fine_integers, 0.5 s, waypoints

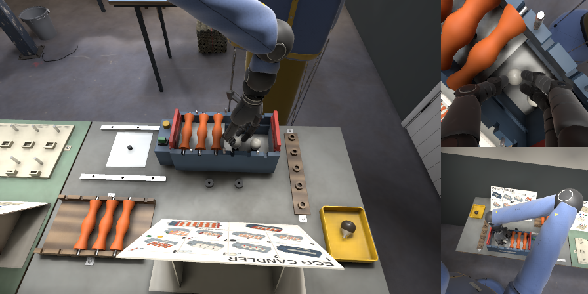R 541 -11 903, 8 -17 -98, -87 48 -15, 23, tips 0 -23 177, 15 22 178, -15 22 178. Base. Camera 1013 112 1570, -52 -20 -83, -34 94 -2
54099,-1062,90330,15685,-26832,2927,2283,0,-2334,17659,1517,2188,17792,-1517,2209,17831,0,0,0

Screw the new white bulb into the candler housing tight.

54153,-1203,90308,25568,-17517,1501,2250,0,-2290,17607,1517,2138,17784,-1517,2199,17836,-1,4,3
